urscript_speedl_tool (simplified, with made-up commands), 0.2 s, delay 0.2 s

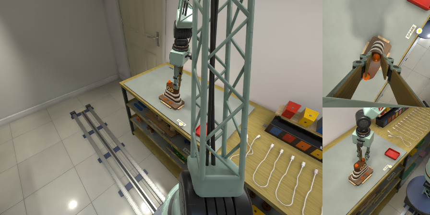R 109 544 809, 0 100 0, -46 0 -89, 31. Camera 727, 0 68 73, 100 0 0

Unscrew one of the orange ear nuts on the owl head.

speedl(in_tool([0.000, 0.000, 0.000, 0.00, 0.00, 0.95]), a=5)
rq_move(211)
